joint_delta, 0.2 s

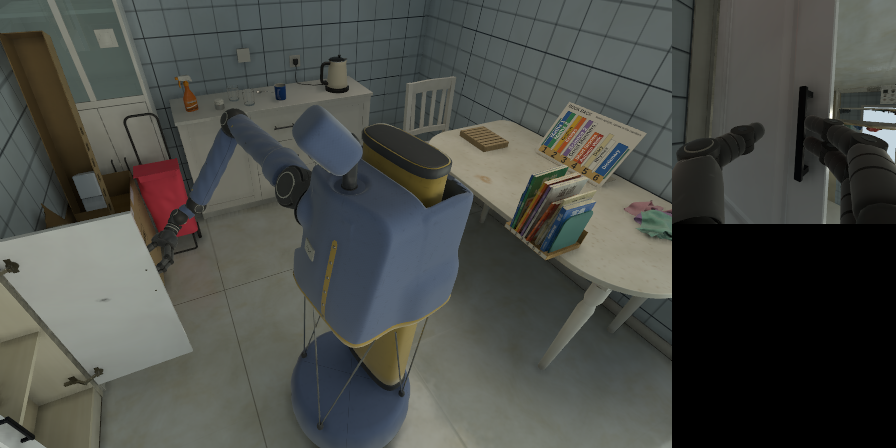R joints 35 96 -91 96 35 40 -14, 575 -668 650, 72 64 -27, -67 75 0, 52, tips 0 -37 177, 15 36 178, -15 38 178. Torso joints 492. Base. Camera 528 607 1754, -44 -63 -64, -82 57 1

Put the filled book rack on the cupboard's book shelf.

R500500500500500500500499t500500500i500500500m500497500 B500500500
